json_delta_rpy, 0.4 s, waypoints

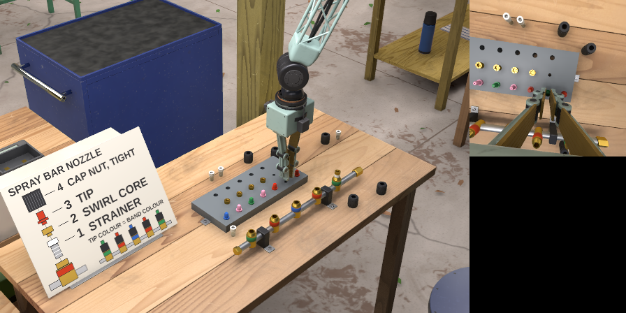R 791 29 67, 0 0 -100, -69 -72 0, 11. Base. Camera 890 1667 1248, 3 -82 -57, -100 -4 0

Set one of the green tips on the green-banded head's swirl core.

{"arm": {"position": {"x": -57.3, "y": 12.7, "z": 69.9}, "rotation": {"roll": 0.0, "pitch": -0.1, "yaw": 0.0}, "grip": 0.05}, "base": {"forward": 0.1, "left": 0.1, "turn_left": 0.0}}
